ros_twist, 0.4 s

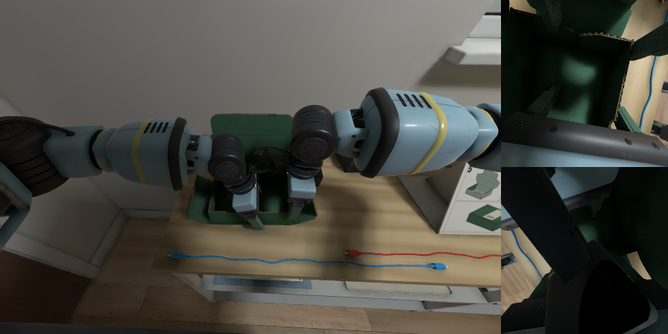R 471 -90 68, 5 -1 -100, 100 -5 5, 86. L 463 -10 17, 0 -33 -94, -100 -2 0, 88. Base. Camera 217 3 455, 68 3 -74, 4 -100 0

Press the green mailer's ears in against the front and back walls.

right_twist: {linear: {x: 0.000, y: 0.000, z: 0.000}, angular: {x: 0.00, y: 0.00, z: 0.00}}
right_gripper: {position: 0.086}
left_twist: {linear: {x: -0.008, y: 0.006, z: 0.084}, angular: {x: 0.01, y: -0.11, z: 0.01}}
left_gripper: {position: 0.095}
cmd_vel: {linear: {x: 0.000, y: 0.000}, angular: {z: 0.000}}
